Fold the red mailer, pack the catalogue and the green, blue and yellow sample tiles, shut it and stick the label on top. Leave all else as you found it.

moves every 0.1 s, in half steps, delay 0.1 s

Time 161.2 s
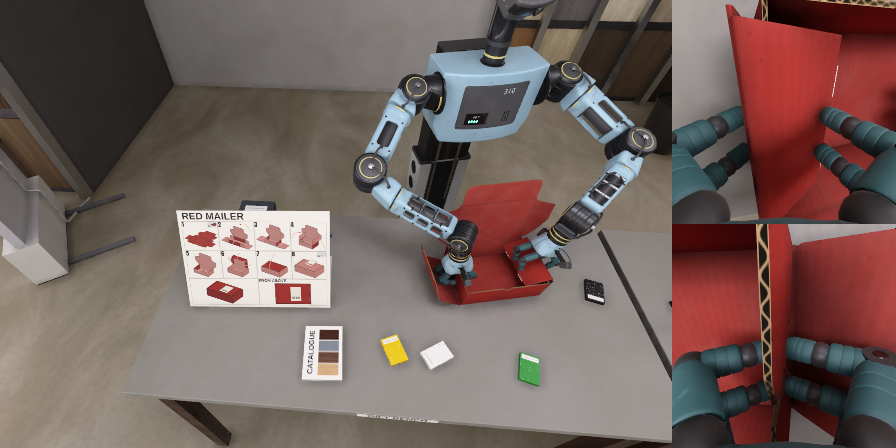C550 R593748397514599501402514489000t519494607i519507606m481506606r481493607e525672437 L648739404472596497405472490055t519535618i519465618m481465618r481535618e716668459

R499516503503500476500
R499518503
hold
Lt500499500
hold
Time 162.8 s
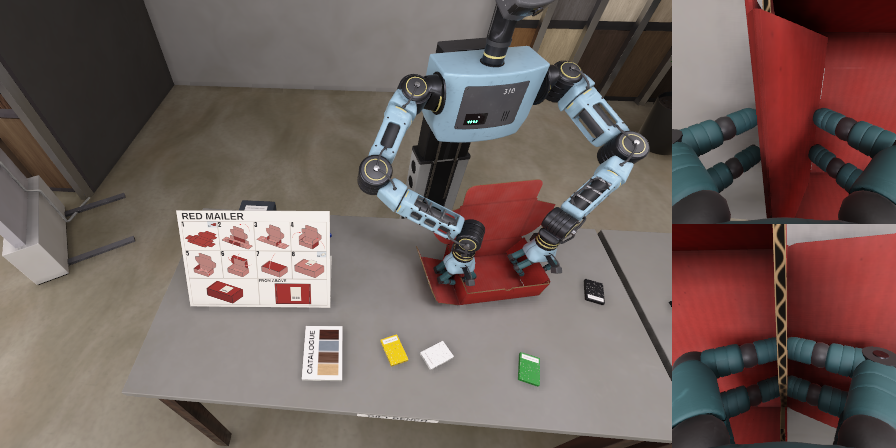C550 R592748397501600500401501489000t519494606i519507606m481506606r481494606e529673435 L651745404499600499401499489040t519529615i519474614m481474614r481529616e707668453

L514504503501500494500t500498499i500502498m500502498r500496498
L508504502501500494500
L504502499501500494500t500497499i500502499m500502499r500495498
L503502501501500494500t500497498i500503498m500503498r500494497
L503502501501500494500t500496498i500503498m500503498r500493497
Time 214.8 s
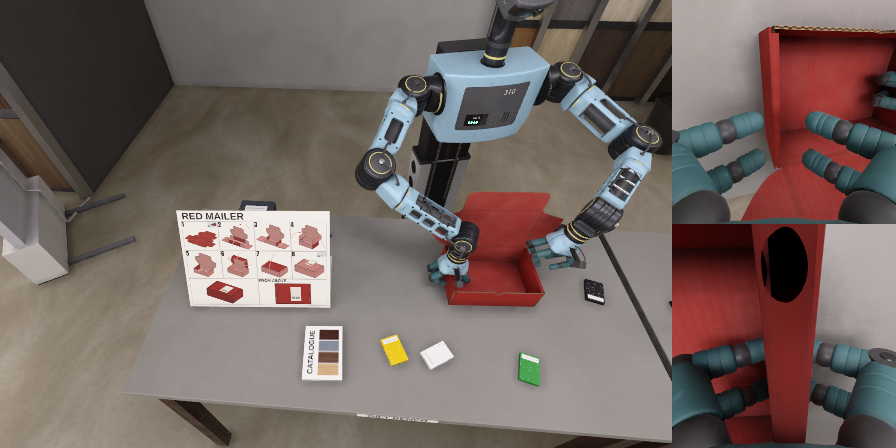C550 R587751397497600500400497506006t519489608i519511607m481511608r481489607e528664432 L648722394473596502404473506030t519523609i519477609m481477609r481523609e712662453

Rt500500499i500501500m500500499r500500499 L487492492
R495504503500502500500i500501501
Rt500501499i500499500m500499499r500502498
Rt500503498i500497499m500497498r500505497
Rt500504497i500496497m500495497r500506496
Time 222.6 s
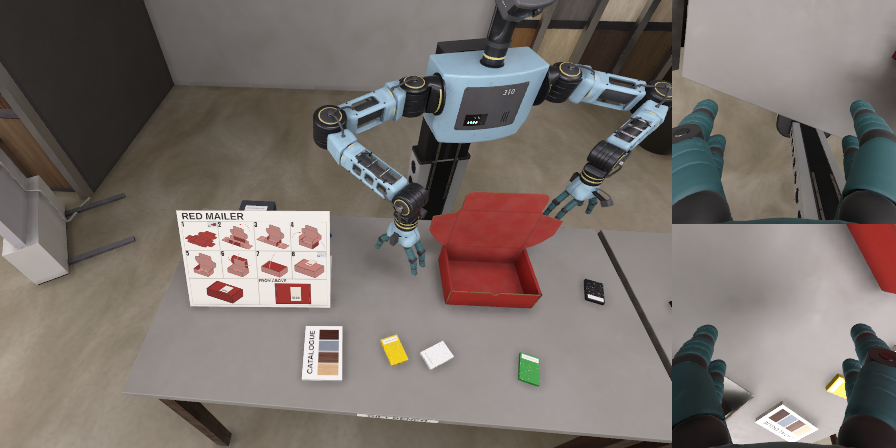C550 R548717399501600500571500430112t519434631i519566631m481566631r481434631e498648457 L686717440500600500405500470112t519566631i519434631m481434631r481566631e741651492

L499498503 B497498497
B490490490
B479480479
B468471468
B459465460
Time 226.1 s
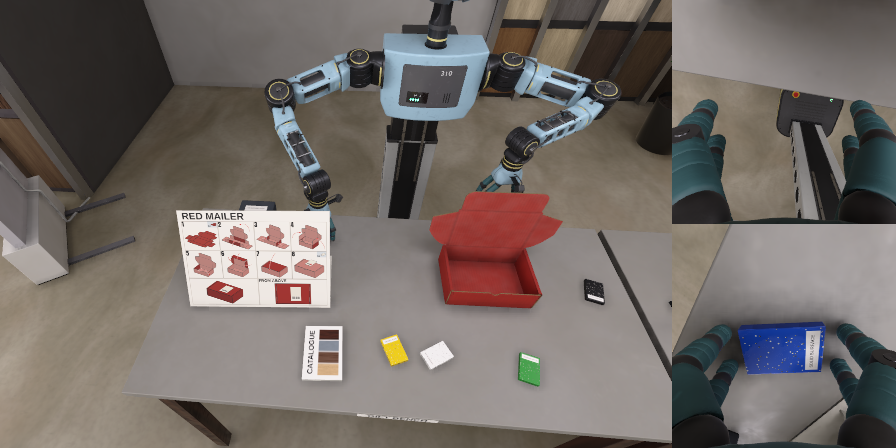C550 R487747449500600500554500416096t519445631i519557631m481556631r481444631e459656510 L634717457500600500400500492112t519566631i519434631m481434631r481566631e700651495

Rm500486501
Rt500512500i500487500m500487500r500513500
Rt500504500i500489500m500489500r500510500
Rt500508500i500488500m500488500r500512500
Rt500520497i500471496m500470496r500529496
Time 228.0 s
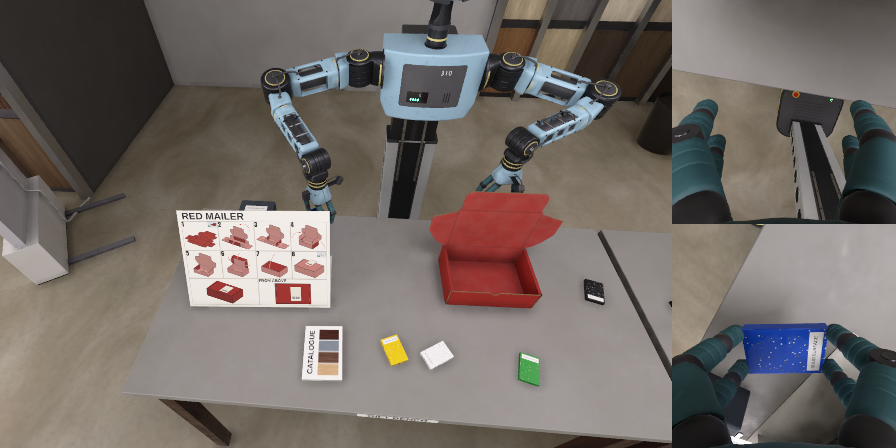C550 R488724449500600499554499416068t519459631i519543631m481544631r481459631e456650516 L634717457500600500400500492112t519566631i519434631m481434631r481566631e700651495

R588458546503468501500
R605474557500464500500
R611482559500462500500
R614484563500460500500
R594488552502466499500
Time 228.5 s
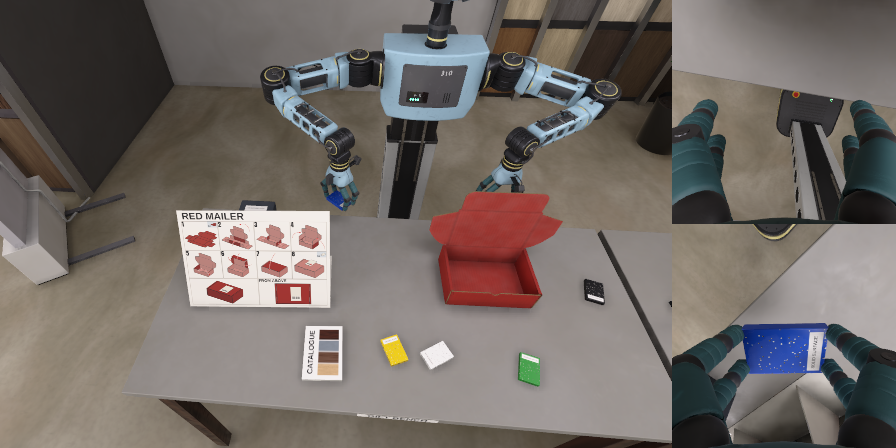C550 R507716459500600499572500430068t519459631i519543631m481544631r481459631e456648515 L634717457500600500400500492112t519566631i519434631m481434631r481566631e700651495

R560492534
hold
hold
R499500503
hold
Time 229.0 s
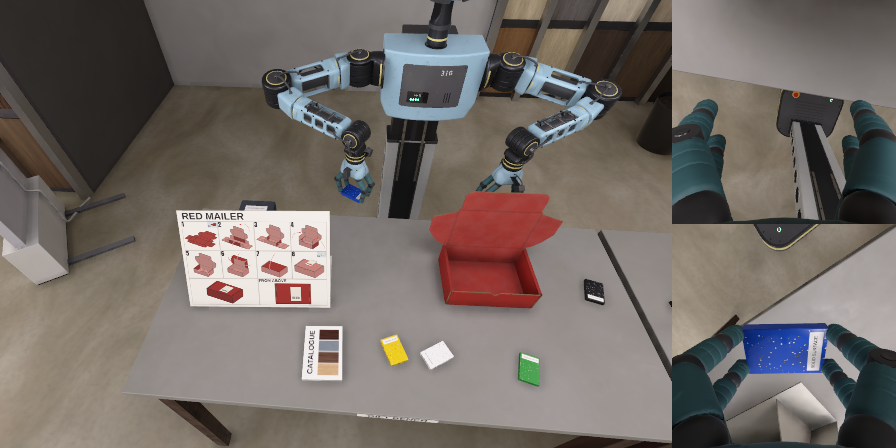C550 R517715464500600500580500440068t519459631i519543631m481544631r481459631e457649511 L634717457500600500400500492112t519566631i519434631m481434631r481566631e700651495

hold
hold
B500499500
B500495500
B499489500
B499483500
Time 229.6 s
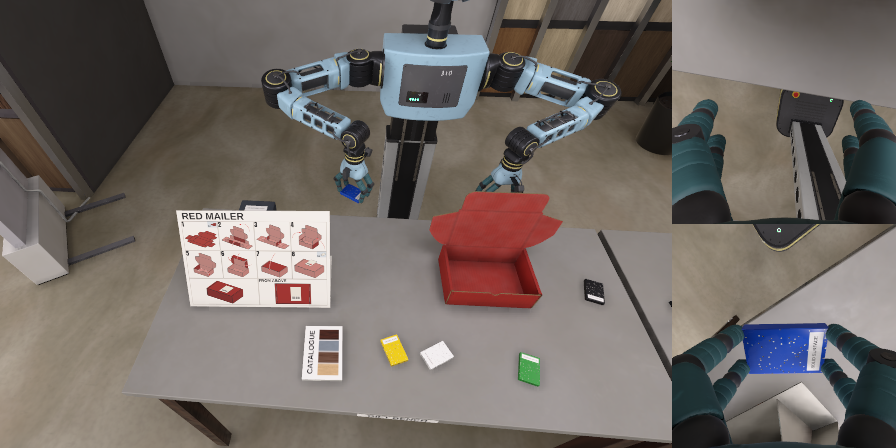C550 R516715464500600500580500439068t519459631i519543631m481544631r481459631e457649511 L634717457500600500400500492112t519566631i519434631m481434631r481566631e700651495

B499477499
B499471499
B498465499
B498460499
B497455499
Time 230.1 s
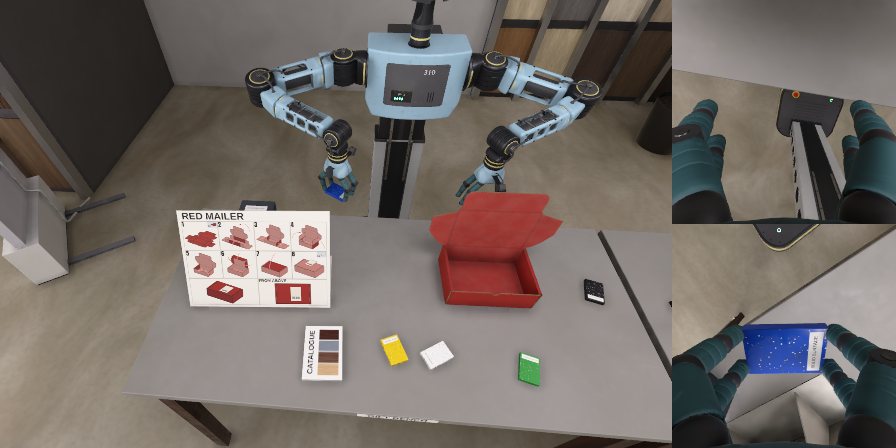C550 R501715466500600500579500439068t519459631i519543631m481544631r481459631e444649513 L619717459500600500400500493112t519566631i519434631m481434631r481566631e687651496

B497451499
B497447499
B497443499
B497439499
B497435499
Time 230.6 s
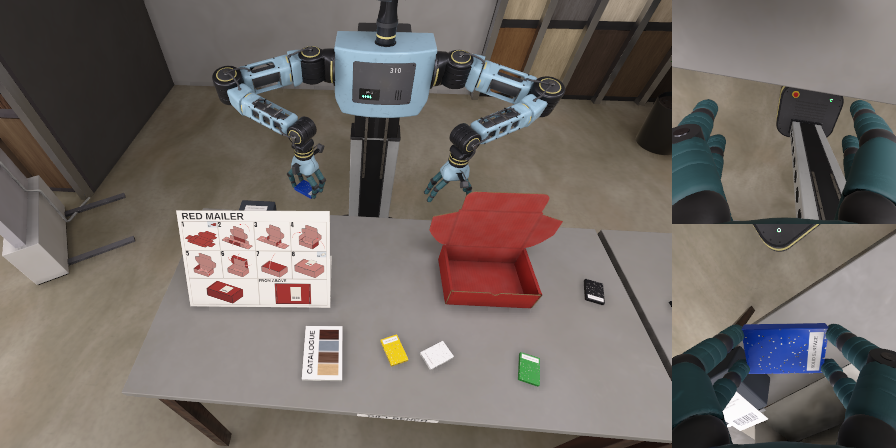C550 R474715470500600500579500439068t519459631i519543631m481544631r481459631e418649517 L592717462500600500400500493112t519566631i519434631m481434631r481566631e661651499

B497433498
B496431498
B496429498
B496427499
B496427499
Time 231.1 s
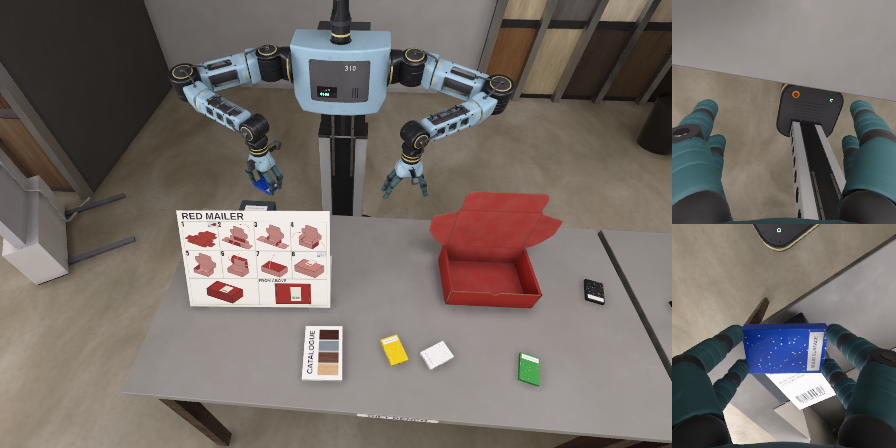C550 R438715475500600500579500438068t519459631i519543631m481544631r481459631e383649523 L556717467500600500400500494112t519566631i519434631m481434631r481566631e626651503

B496427499
B496427498
B496428498
B496429499
B496431499
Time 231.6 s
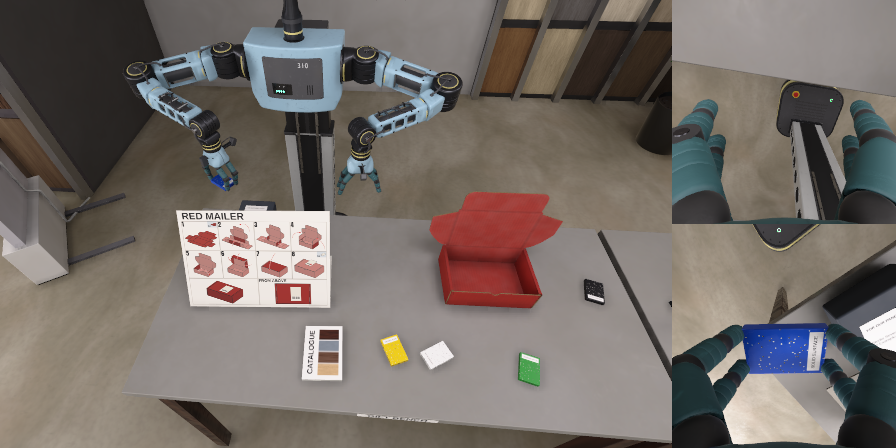C550 R400715481500600500579500438068t519459631i519543631m481544631r481459631e345649529 L518717472500600500400500494112t519566631i519434631m481434631r481566631e588651508

B496433499
B496436498
B497439499
B497442499
B497446499
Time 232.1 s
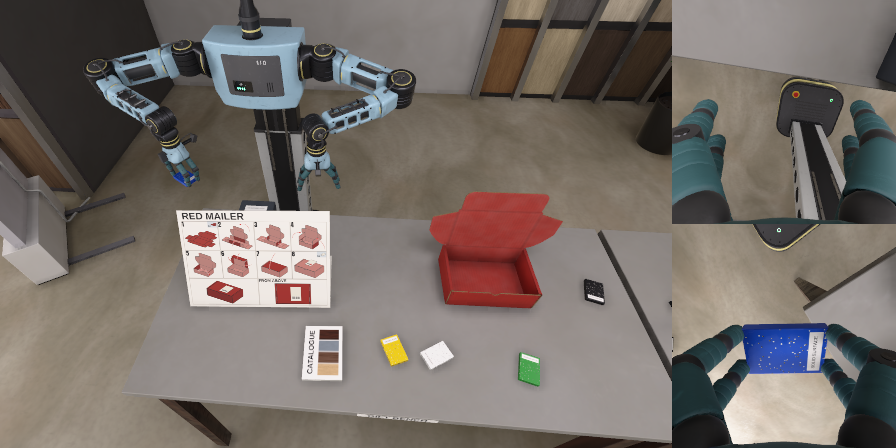C550 R366715487500600500578500438068t519459631i519543631m481544631r481459631e311649535 L484717477500600500400500495112t519566631i519434631m481434631r481566631e554651513

B497451499
B498456499
B498461499
B498466499
B498471499
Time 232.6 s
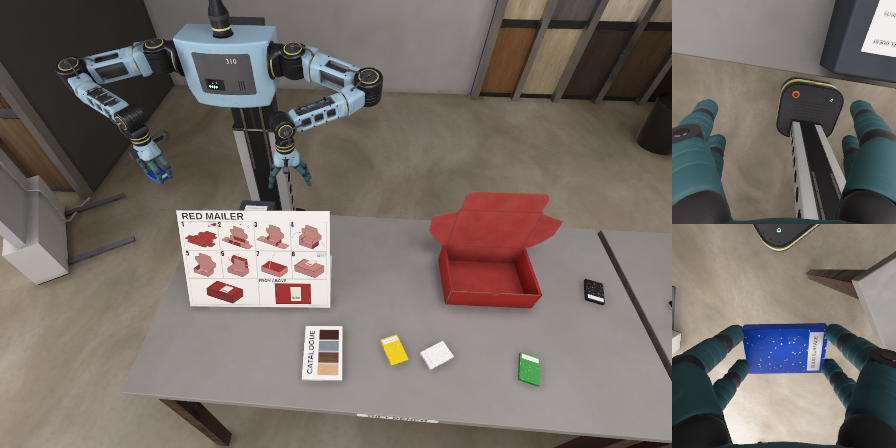C550 R342715490500600500578500437068t519459631i519543631m481544631r481459631e286649539 L460717480500600500400500495112t519566631i519434631m481434631r481566631e529651516

B499476500
B499482500
B500489500
hold
hold
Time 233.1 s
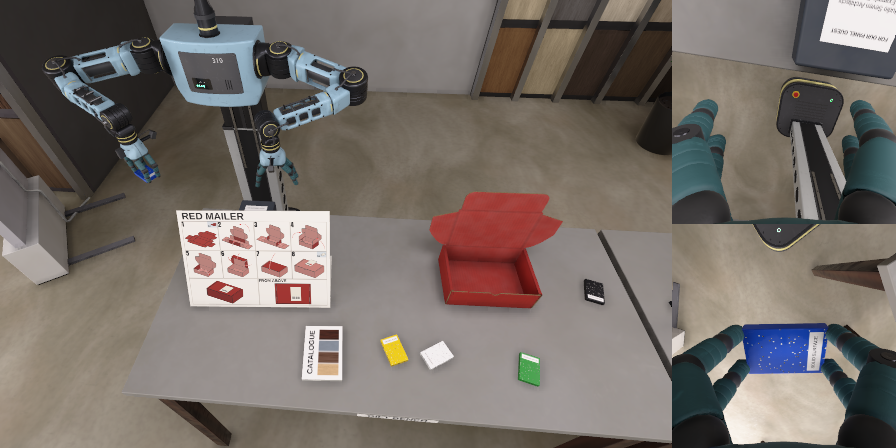C550 R332715492501600500578500437068t519459631i519543631m481544631r481459631e275649541 L450717482500600500400500495112t519566631i519434631m481434631r481566631e518651518

hold
hold
hold
hold
hold
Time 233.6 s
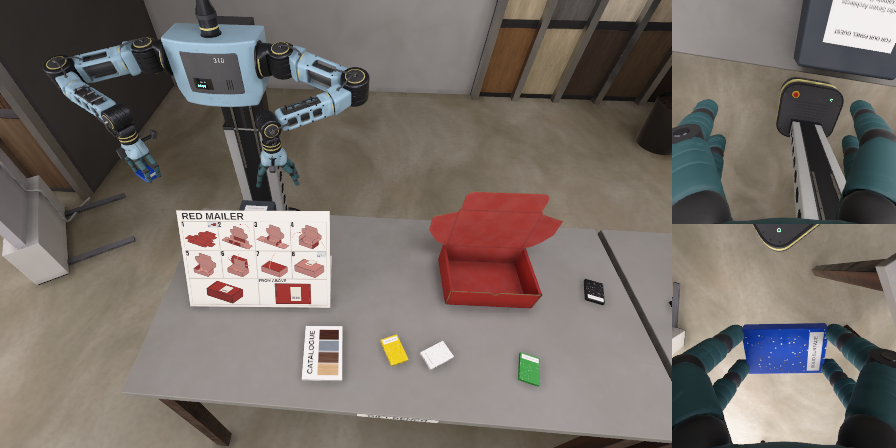C550 R333715492500600500578500437068t519459631i519543631m481544631r481459631e275649541 L451717481500600500400500495112t519566631i519434631m481434631r481566631e518651518

hold
hold
B500499501
B500496505
B500491511
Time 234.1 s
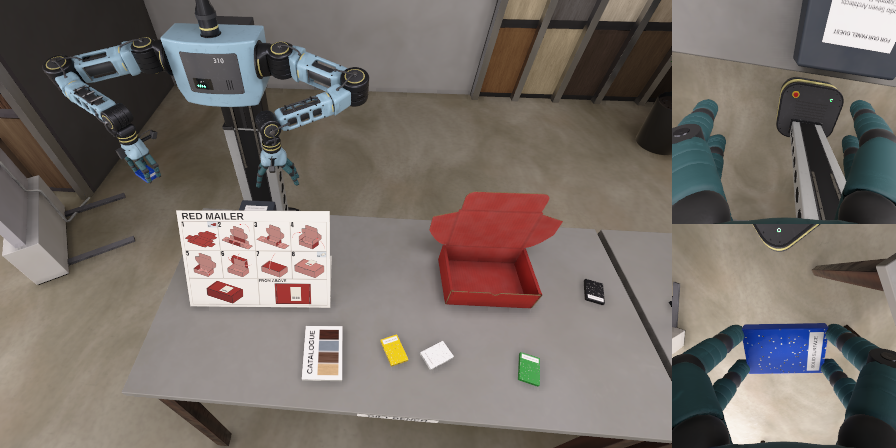C550 R333715492500600500578500438068t519459631i519543631m481544631r481459631e275649540 L451717481500600500400500495112t519566631i519434631m481434631r481566631e517651518

B500485519
B500479526
B501474533
B501469540
B501464546
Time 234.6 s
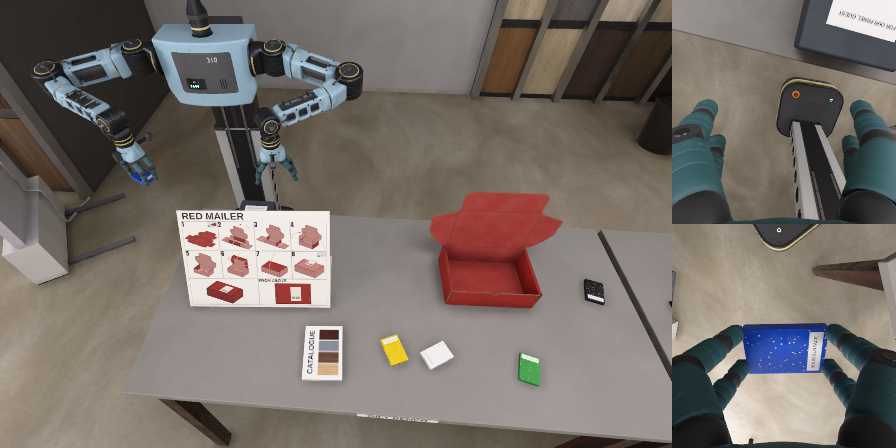C550 R331715487500600500583500445068t519459631i519543631m481544631r481459631e269649532 L449717487500600500401500486112t519566631i519434631m481434631r481566631e513651527

B501459552
B502455558
B503451563
B503447568
B503443572
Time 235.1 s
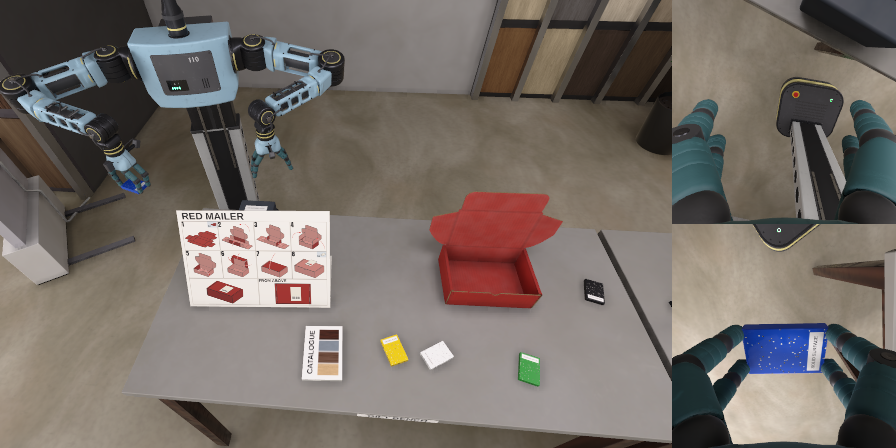C550 R327715475500600500593500463068t519459631i519543631m481544631r481459631e259649508 L443717499500600500406500466112t519566631i519434631m481434631r481566631e498651550

B503440576
B504438580
B505435583
B505433585
B505432586
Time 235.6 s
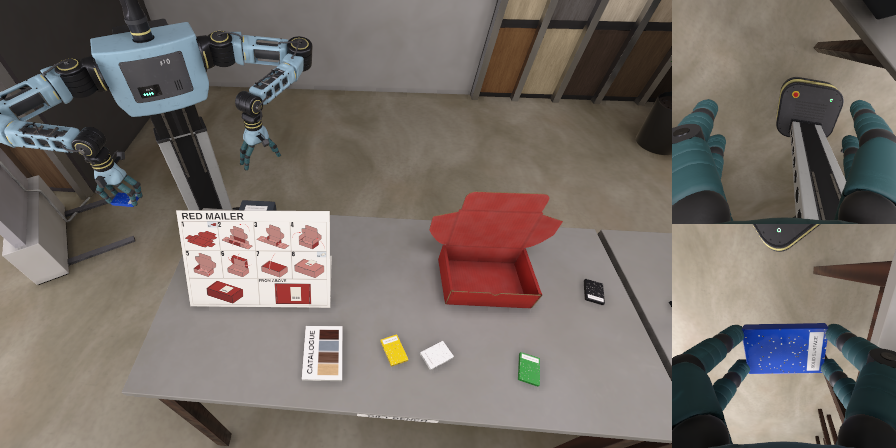C550 R326715457500600500600500490068t519459631i519543631m481544631r481459631e251649470 L430717513500600500419500441112t519566631i519434631m481434631r481566631e470651577

B505432588
B505431589
B505431589
B505431588
B505432586
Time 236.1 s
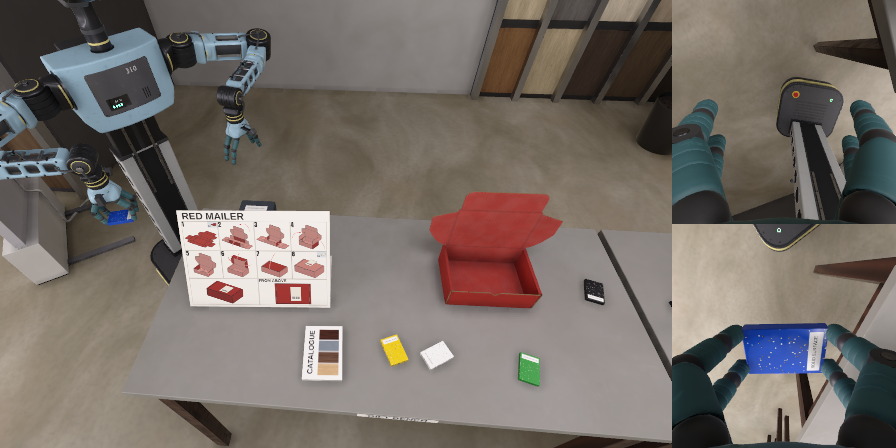C550 R331715438500600500598500522068t519459631i519543631m481544631r481459631e256649427 L412717523500600500442500419112t519566631i519434631m481434631r481566631e430651597

B504433585
B504435583
B504438580
B504441576
B503444572
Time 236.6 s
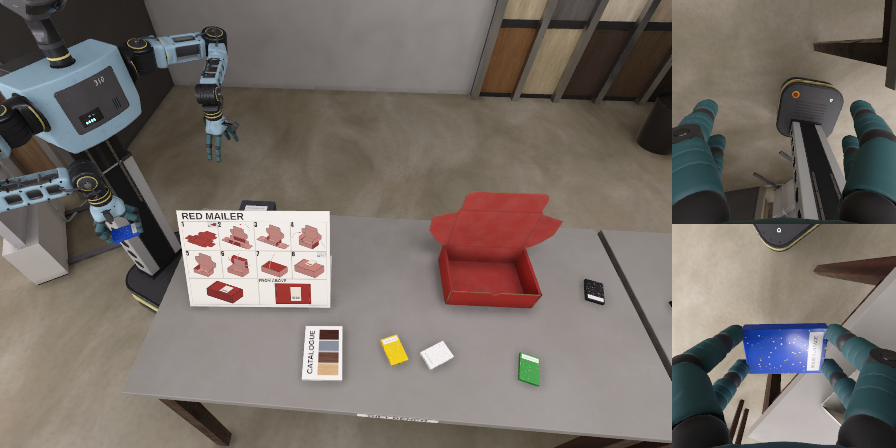C550 R340715422500600500587500550068t519459631i519543631m481544631r481459631e272649388 L393717527500600500468500405112t519566631i519434631m481434631r481566631e387651603

B503447568
B502450563
B502454558
B502459552
B502464546
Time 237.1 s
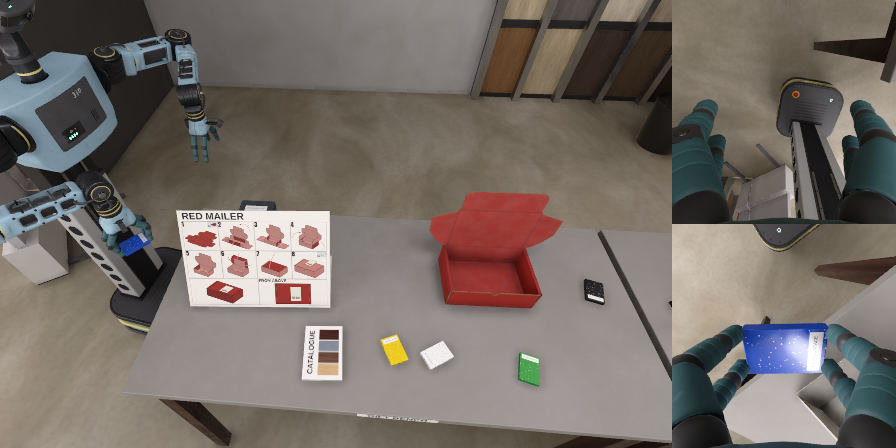C550 R351715412500600500573500569068t519459631i519543631m481544631r481459631e293649363 L378717526500600500491500400112t519566631i519434631m481434631r481566631e354651599

B501469540
B500474533
B500480526
B500485519
B500491512
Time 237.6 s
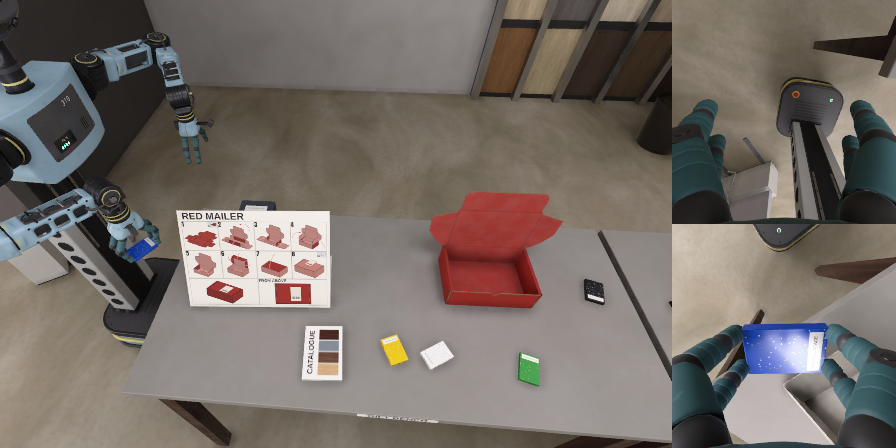C550 R358715407500600500564500577068t519459631i519543631m481544631r481459631e308649351 L370717525500600500504500400112t519566631i519434631m481434631r481566631e335651593

B500496505
B500496501
B500490500
B500481501
B500473501
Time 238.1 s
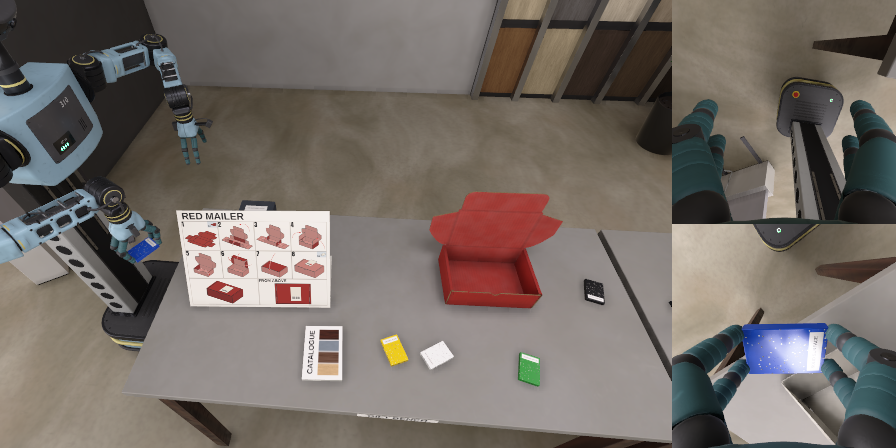C550 R359715406500600500563500578068t519459631i519543631m481544631r481459631e310649348 L369717523500600499505499400112t519566631i519434631m481434631r481566631e332651590

B500465500
B500458500
B500452501
B500447501
B500443501
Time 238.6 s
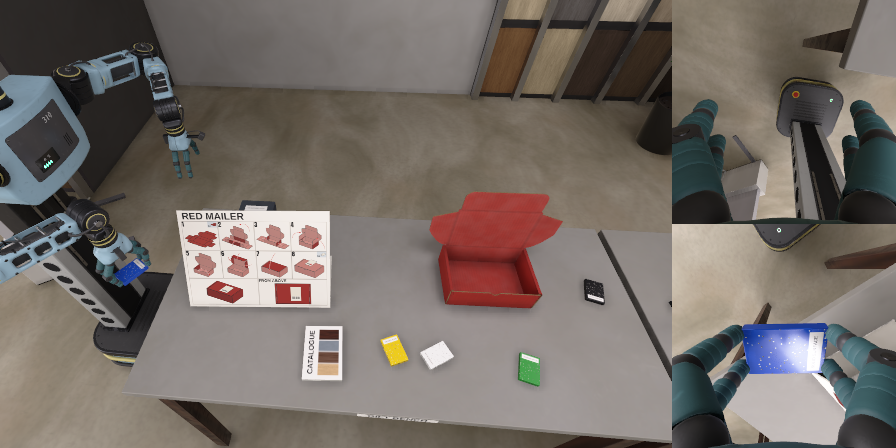C550 R357715385500600500562500578068t519459631i519543631m481544631r481459631e308649329 L367717502500600500505500400112t519566631i519434631m481434631r481566631e330651571

B500438501
B500434501
B501432501
B501431501
B500430501
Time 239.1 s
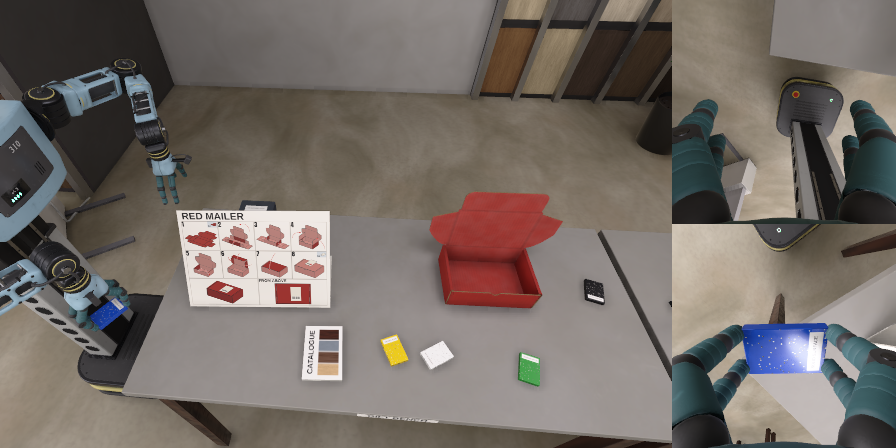C550 R354715352500600500562500578068t519459631i519543631m481544631r481459631e306649297 L363717469500600500506500400112t519566631i519434631m481434631r481566631e327651539

B500429501
B500430501
B500433501
B500436501
B500440501
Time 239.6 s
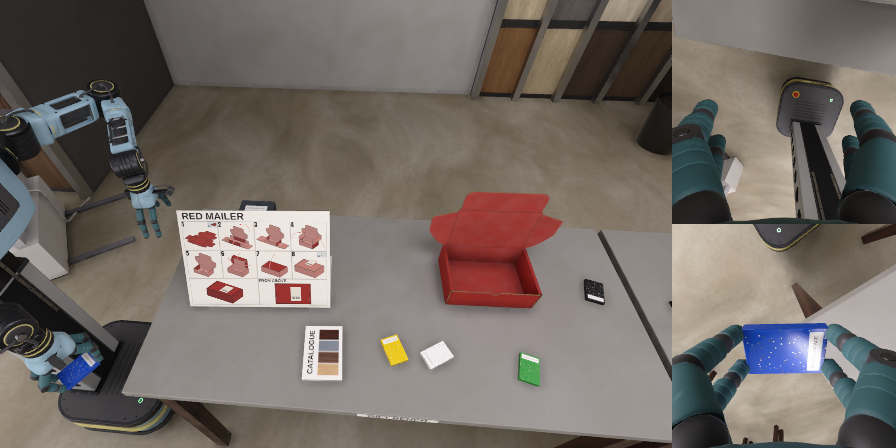C550 R351715316500600500562500579068t519459631i519543631m481544631r481459631e303649261 L360717434500600500506500400112t519566631i519434631m481434631r481566631e323651504

B500444501
B500450501
B501456501
B500463501
B500470501
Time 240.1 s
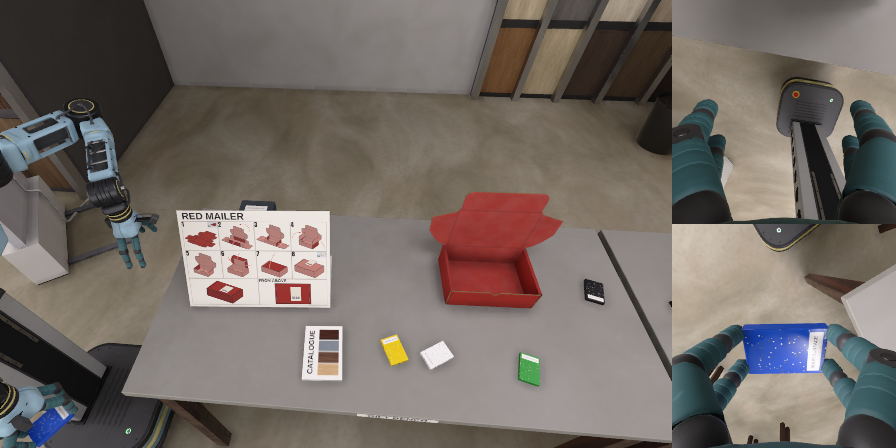C550 R349715290500600501561500579068t519459631i519543631m481544631r481459631e301649233 L357717407500600500506500400112t519566631i519434631m481434631r481566631e320651476

B500477500
B500485500
B500493500
B500496503
B500494508
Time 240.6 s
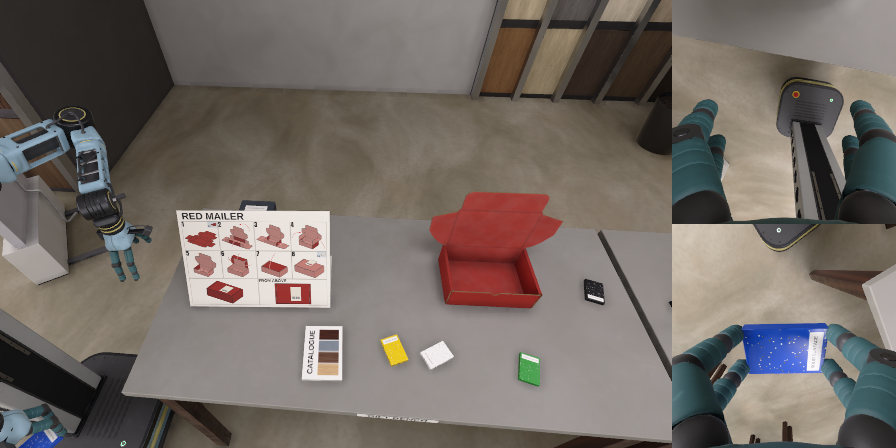C550 R348715281500600500561500579068t519459631i519543631m481544631r481459631e300649223 L356717399500600500507500400112t519566631i519434631m481434631r481566631e319651466

B500489515
B501484522
B501478529
B501473536
B501468542
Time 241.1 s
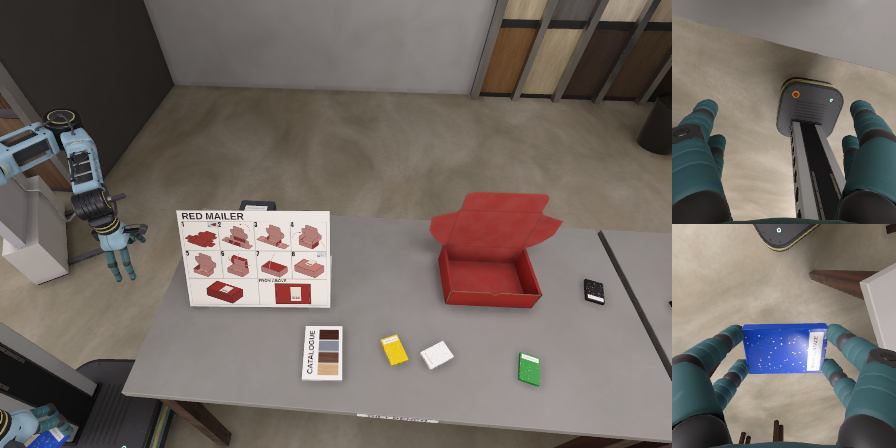C550 R352715280500600500555500583068t519459631i519543631m481544631r481459631e307649219 L352717398500600500514500401112t519566631i519434631m481434631r481566631e312651462

B502464548
B503460554
B503456560
B504452565
B504448570
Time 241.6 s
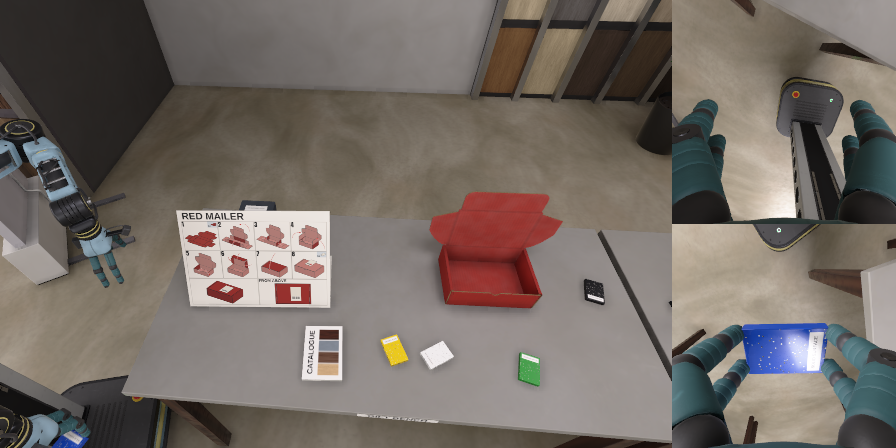C550 R364715278500600500539500592068t519459631i519543631m481544631r481459631e330649209 L341717394500600500532500405112t519566631i519434631m481434631r481566631e291651449

B504445574
B504443578
B505441581
B506438583
Rt500524497r500535491 B506436585
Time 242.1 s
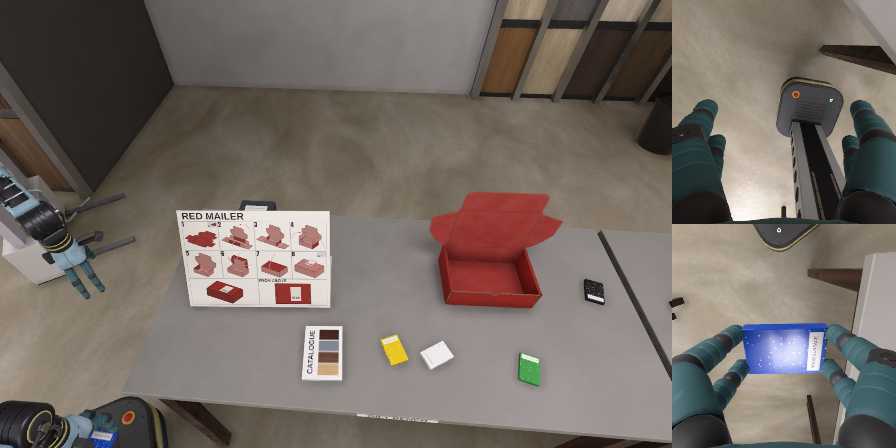C550 R381715278500600500512500599068t519459631i519543631m481544631r481459631e367649203 L327717383500600500557500418112t519566631i519434631m481434631r481566631e264651424

B506435587
B506435589
B506435589
B506435589
Rr500536491 B506435588
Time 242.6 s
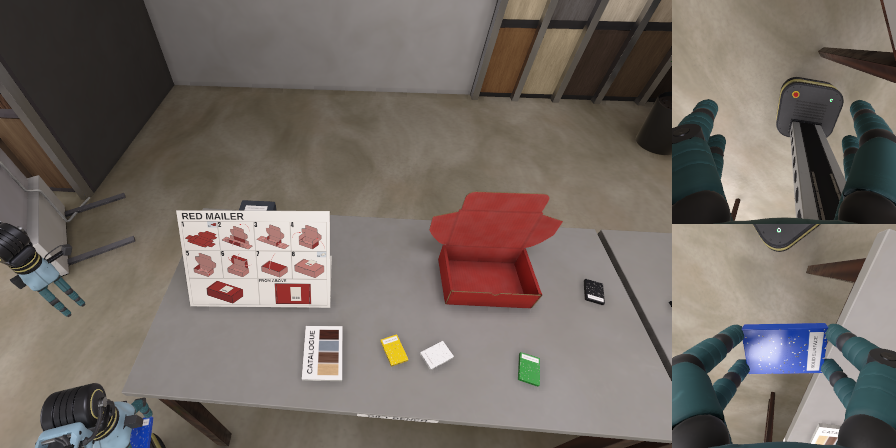C550 R400715284500600500480500598068t519459631i519543631m481544631r481459631e409649209 L316717367500600500580500440112t519566631i519434631m481434631r481566631e243651387

B506435587
B506437585
B506439583
B505441580
B505443577
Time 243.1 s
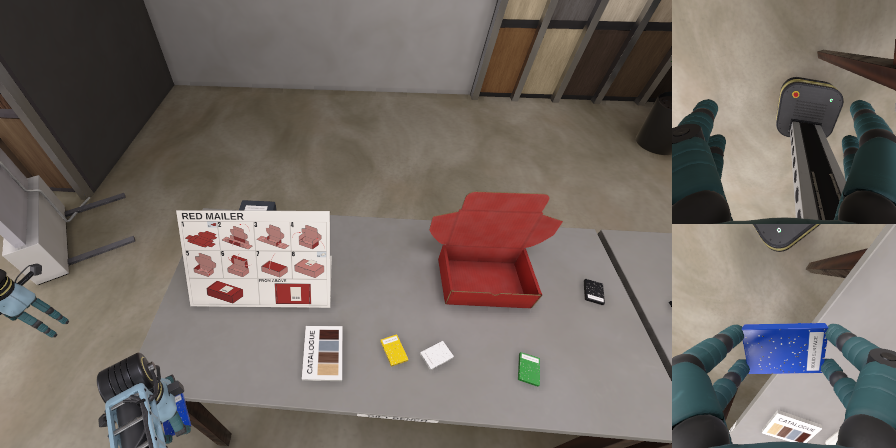C550 R416715296500600500451500587068t519459631i519543631m481544631r481459631e448649227 L311717350500600500594500467112t519566631i519434631m481434631r481566631e235651345

B504446573
B504450568
B503453563
B503457558
B502461553
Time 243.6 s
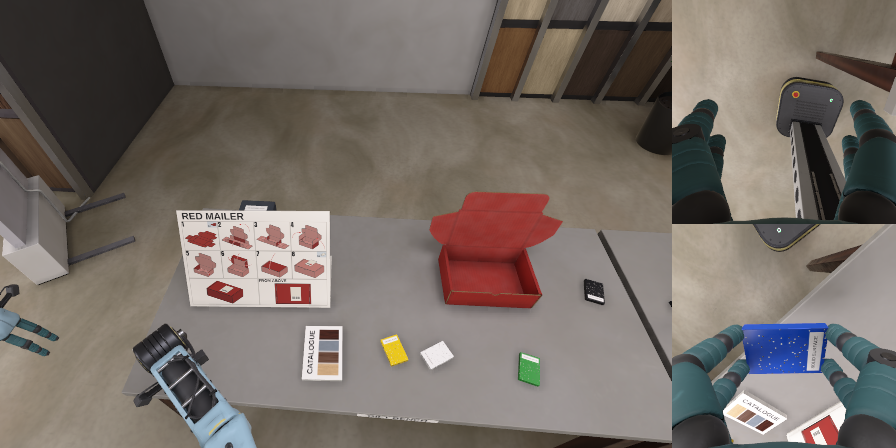C550 R425715309500600500431500572068t519459631i519543631m481544631r481459631e474649250 L310717334500600500600500492112t519566631i519434631m481434631r481566631e238651310

B502466547
B502470541
B501475534
B501480527
B500485520
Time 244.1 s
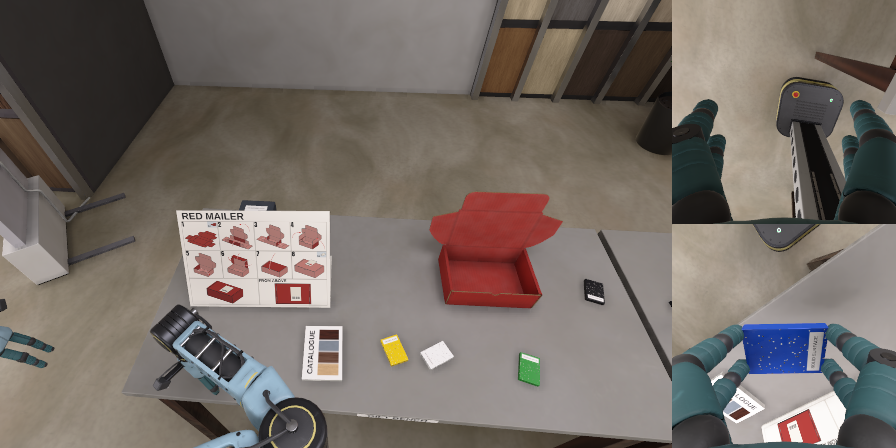C550 R429715317500600500421500561068t519459631i519543631m481544631r481459631e487649269 L312717325500600500600500507112t519566631i519434631m481434631r481566631e245651289

B500490513
B500495507
B501497502
B501493500
B502487500
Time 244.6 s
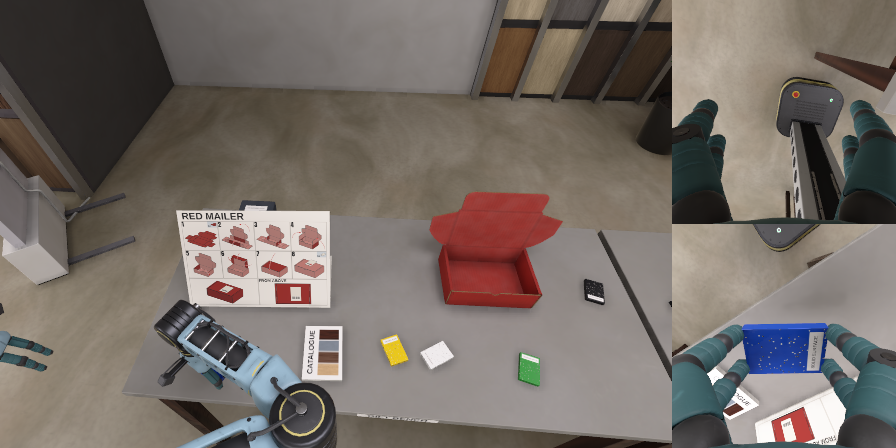C550 R430715319500600500419500558068t519459631i519543631m481544631r481459631e490649274 L312717323500600500599500510112t519566631i519434631m481434631r481566631e247651284

B504480500
B505474500
B506467500
B507462501
B509457501
